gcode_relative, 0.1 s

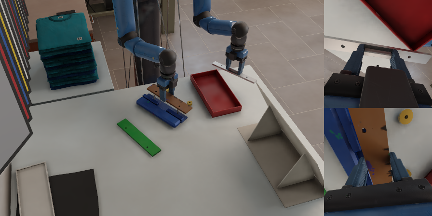R 404 -169 58, -1 0 -100, -28 96 0, 49. L 443 200 96, 4 0 -100, -95 -31 -4, 59. Camera 1445 -810 1186, -61 36 -70, 51 86 0

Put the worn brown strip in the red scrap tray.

T1 G91 G1 X-1.9 Y18.4 Z3.7 A0.1 B-0.1 C-2.4 S38.7
T2 G91 G1 X0.0 Y0.0 Z0.0 A0.0 B0.0 C0.0 S48.6
